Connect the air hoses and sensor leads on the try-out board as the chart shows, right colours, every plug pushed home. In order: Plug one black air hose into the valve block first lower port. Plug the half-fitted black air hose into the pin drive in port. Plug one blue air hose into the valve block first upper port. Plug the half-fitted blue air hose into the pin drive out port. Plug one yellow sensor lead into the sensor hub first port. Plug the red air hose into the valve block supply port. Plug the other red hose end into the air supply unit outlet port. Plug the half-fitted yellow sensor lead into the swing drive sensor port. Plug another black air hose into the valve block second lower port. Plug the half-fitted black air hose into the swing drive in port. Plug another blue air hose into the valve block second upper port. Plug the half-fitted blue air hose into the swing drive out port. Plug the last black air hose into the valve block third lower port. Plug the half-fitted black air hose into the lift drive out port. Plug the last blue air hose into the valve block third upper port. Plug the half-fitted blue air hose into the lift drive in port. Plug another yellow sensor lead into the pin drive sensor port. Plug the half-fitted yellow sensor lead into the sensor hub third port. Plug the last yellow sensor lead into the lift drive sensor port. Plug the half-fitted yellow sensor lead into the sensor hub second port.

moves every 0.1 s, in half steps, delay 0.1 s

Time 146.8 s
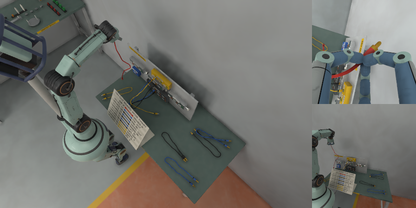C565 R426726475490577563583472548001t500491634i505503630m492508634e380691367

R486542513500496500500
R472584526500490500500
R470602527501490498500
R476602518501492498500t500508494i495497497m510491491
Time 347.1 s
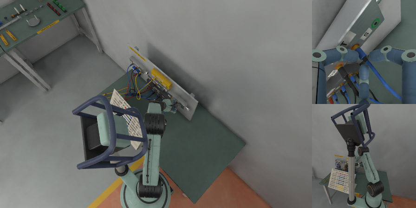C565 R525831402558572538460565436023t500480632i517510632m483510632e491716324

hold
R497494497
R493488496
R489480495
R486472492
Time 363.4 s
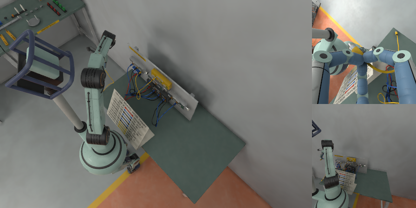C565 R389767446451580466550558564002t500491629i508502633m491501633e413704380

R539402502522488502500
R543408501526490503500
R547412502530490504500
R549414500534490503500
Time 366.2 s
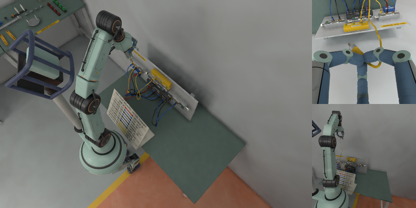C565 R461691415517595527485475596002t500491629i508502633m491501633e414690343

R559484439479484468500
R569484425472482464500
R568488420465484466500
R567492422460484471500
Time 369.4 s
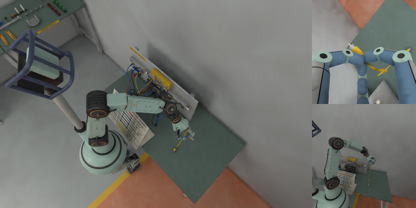C565 R539781325550576459437565543002t500491629i508502633m491501633e430693339

R484588514501498502500
R486574515503496503500
R486560513
R487542509501498502500
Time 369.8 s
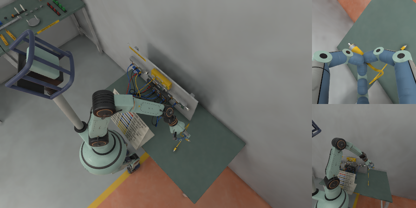C565 R537795328550577461435563542002t500491629i508502633m491501633e435695341

R490530508501498502500
R495512503
hold
R500500500
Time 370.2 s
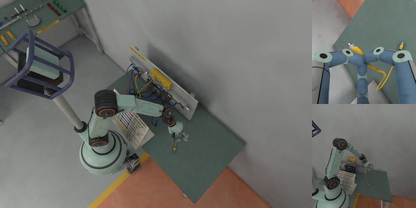C565 R535799329549578462434562542002t500491629i508502633m491501633e436696341

hold
hold
hold
hold
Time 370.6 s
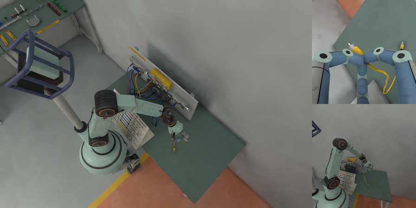C565 R535799329549578462434562542002t500491629i508502633m491501633e437696341

hold
hold
hold
hold
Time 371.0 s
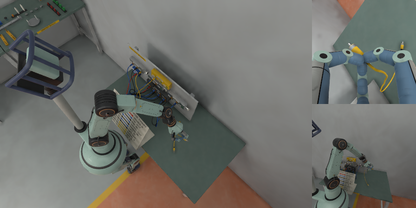C565 R535799329549578462434562542002t500491629i508502633m491501633e436696341

hold
hold
R487502519501494502500
R473504541501490502500
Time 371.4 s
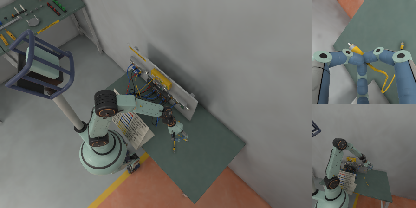C565 R533800332550579464432561541002t500491629i508502633m491501633e436695341

R460506560501484502500
R451510572503480503500
R442512580503476503500
R439512584503474503500
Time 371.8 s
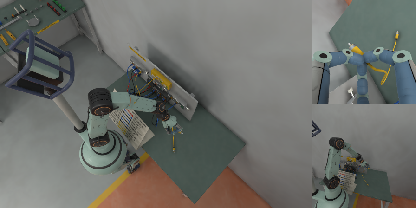C565 R522802348554580473426560530002t500491629i508502633m491501633e428693343

R436514587503472505500
R436516587503470505500
R441518586501470504500
R443518586499468504500
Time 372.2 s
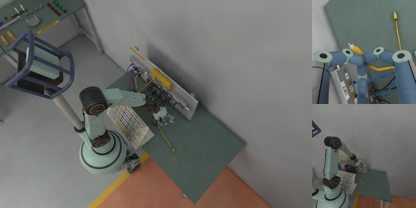C565 R510805365556581484420558516002t500491629i508502633m491501633e422692343

R445522587499466504500
R446524589500466502500
R450526590498464501500
R453530593496462501500
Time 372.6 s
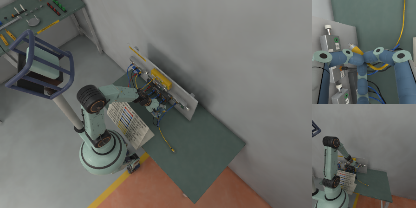C565 R497810387558582498419557491002t500491629i508502633m491501633e421692347

R459532595496460499500
R465534596497458497500
R473538596495456497500
R484542593495456495500
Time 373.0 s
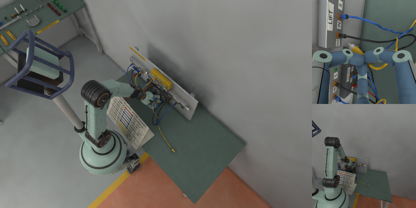C565 R490817405558581510426558467002t500491629i508502633m491501633e425695356

R495544583497456495500
R502542573497458495500
R504538559497464495500
R502534548497470495500
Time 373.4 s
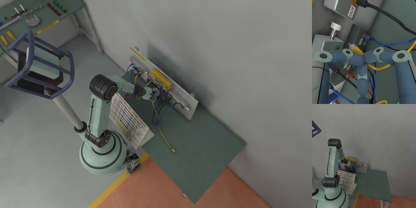C565 R489826421556579525441559445002t500491629i508502633m491501633e431701367

R501526535497478497500
R502520525498482500500
R502516517500486500500
R501510511500492500500
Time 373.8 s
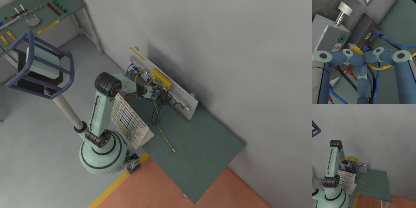C565 R490831427553579531450558436002t500491629i508502633m491501633e434705372

hold
R500502502
hold
hold
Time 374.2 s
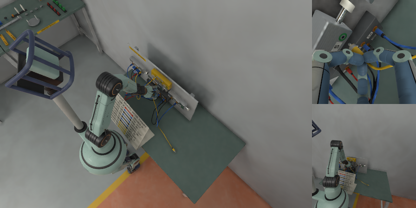C565 R489832428552579531451558435002t500491629i508502633m491501633e435705373

R505498503
R511498507500498498500
R512498509
R512498509
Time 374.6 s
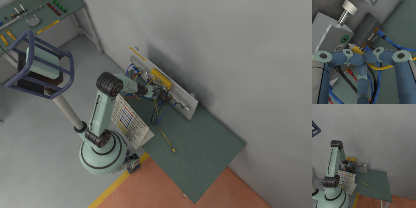C565 R492832430553579532452559435002t500491629i508502633m491501633e435706373

hold
hold
hold
hold
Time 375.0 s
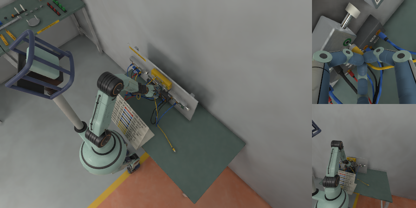C565 R492832430553579532452559435002t500491629i508502633m491501633e436706373

hold
R501500502498500500500
R503498503
R505500505
R505500505
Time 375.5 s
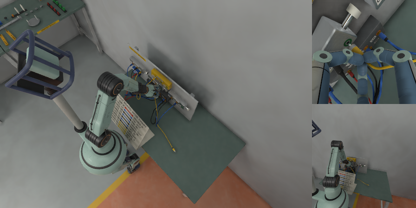C565 R493831431553579531452558434002t500491629i508502633m491501633e436706374

R507500506503500497500
R508498508506498493500
R512500511509498490500t500504498i486495490
R514498516511498488500
